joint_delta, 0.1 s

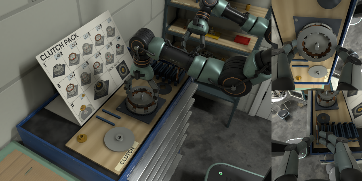R joints 6 4 103 49 -98 19, 465 -92 124, 9 70 -71, 99 -12 0, 12, tips 0 -15 145, 12 14 147, -12 14 146. L joints 30 -5 72 -4 -103 -5, 571 192 74, -2 -1 -100, -99 12 1, 103, tips 0 61 146, 12 -59 147, -12 -58 147. Torso joints 943. Base. Camera 302 886 757, 29 -69 -67, -92 -40 1

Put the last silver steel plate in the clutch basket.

R497473485469512478499t500501500i500500500m500500500 L498501495501506500485t500489501i500508501m500509501 B500500500
